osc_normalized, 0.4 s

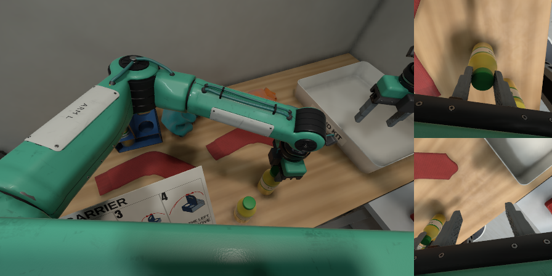R 478 -435 264, 0 0 -100, -16 -99 0, 70. L 378 -197 135, 0 0 -100, -100 -6 0, 33. Base. Camera 126 -1 681, 56 2 -83, 3 -100 0

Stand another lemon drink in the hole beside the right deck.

[0.000, 0.000, 0.000, 0.000, 0.000, 0.000, -0.26, 0.017, 0.019, 0.291, 0.000, 0.000, 0.000, 1.00, 0.000, 0.000, 0.000]
